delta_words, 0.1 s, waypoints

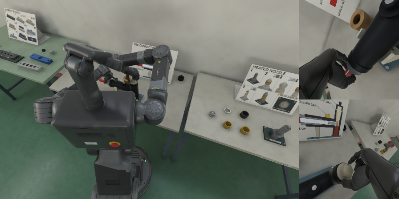R -97 771 782, 1 100 0, 95 -1 30, 31, tips 13 15 124, 15 79 126, 7 44 69, -10 41 61, -22 40 55. L -335 883 870, -46 89 -1, -36 -20 -91, 23, tips 15 -27 124, 21 -64 125, 5 -66 125, -13 -61 121, -27 -62 110. Base. Camera 996, 2 79 61, 100 -3 0

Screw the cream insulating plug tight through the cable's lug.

R up 10 close 1t502500500i500499500m500500505r500499505l501499504 L right 1 tipnear 1 close 15t500472490i499520493m500506498r500502500l500500500 B500500501
